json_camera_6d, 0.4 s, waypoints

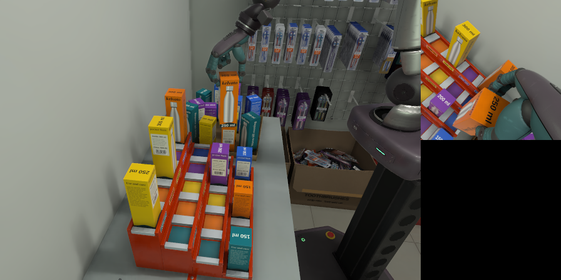R 51 -172 807, 10 84 53, -99 12 -1, 47, tips 15 15 124, 23 77 125, 6 77 125, -10 42 56, -22 42 51. Base. Camera 721, 1 -81 -59
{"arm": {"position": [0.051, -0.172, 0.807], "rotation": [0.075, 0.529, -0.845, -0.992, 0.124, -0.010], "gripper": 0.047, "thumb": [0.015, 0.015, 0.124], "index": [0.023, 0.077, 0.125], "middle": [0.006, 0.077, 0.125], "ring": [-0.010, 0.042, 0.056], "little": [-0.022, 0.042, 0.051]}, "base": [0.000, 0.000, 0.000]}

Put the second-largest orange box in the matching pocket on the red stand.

{"arm": {"position": [0.001, -0.096, 0.727], "rotation": [0.558, 0.444, -0.701, -0.823, 0.400, -0.403], "gripper": 0.033, "thumb": [0.016, 0.034, 0.121], "index": [0.023, 0.067, 0.124], "middle": [0.006, 0.068, 0.123], "ring": [-0.010, 0.042, 0.056], "little": [-0.022, 0.042, 0.050]}, "base": [-0.001, -0.001, 0.000]}
